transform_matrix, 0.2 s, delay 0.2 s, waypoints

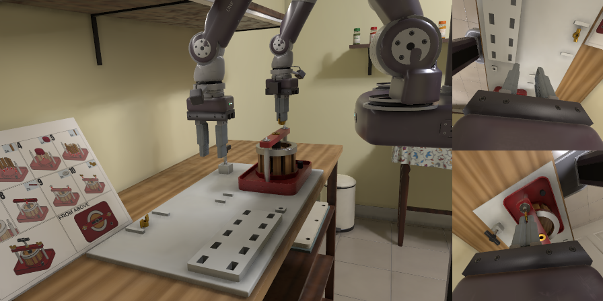R 391 -151 1050, 0 1 -100, -95 30 0, 4. L 435 258 1035, 1 0 -100, 100 0 1, 34. Base. Camera 80 936 1222, 42 -88 -24, -91 -42 -5
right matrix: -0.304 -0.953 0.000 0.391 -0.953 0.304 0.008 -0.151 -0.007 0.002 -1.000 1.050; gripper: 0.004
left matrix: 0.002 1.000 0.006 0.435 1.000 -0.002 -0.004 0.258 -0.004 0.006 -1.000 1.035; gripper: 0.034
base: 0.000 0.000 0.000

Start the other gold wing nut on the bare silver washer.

right matrix: -0.304 -0.953 0.004 0.393 -0.953 0.304 0.004 -0.152 -0.005 -0.002 -1.000 1.048; gripper: 0.000
left matrix: 0.001 1.000 -0.008 0.435 1.000 -0.001 -0.002 0.258 -0.002 -0.008 -1.000 1.035
base: 0.000 0.000 -0.001
